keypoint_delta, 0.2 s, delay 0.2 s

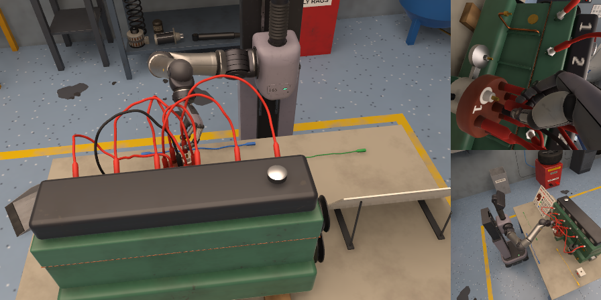R -144 804 799, -43 76 -49, 77 2 -63, 7, tips 13 33 105, 18 53 106, 2 52 105, -9 32 49. Base. Camera 1102, -3 72 69, 100 4 0

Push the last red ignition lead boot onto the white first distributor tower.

R502507491506511515495512524t499517493i500492498m501491496 B500500500
